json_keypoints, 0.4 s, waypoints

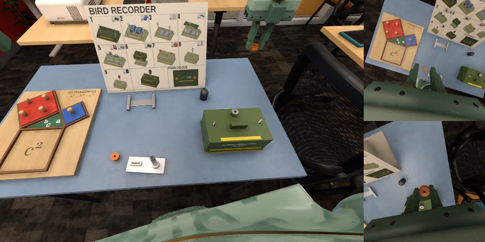R 550 -333 220, 0 -1 -100, -25 -97 1, 24. L 431 201 361, 33 -2 -94, -6 -100 0, 29. Base. Camera 177 -15 469, 52 -13 -84, -23 -97 0
{"right": {"points": [550.3, -331.0, 340.0, 555.2, -311.1, 219.7, 544.2, -354.2, 220.4]}, "left": {"points": [390.7, 204.0, 474.1, 429.4, 177.0, 361.1, 432.2, 225.4, 360.9]}, "base": [0.0, 0.0, 0.000]}

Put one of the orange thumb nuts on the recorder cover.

{"right": {"points": [545.9, -332.5, 341.7, 550.2, -317.8, 221.6, 542.0, -349.6, 221.9]}, "left": {"points": [385.5, 202.2, 476.1, 424.8, 175.4, 363.2, 427.6, 223.9, 363.2]}, "base": [-85.1, -14.3, -0.134]}
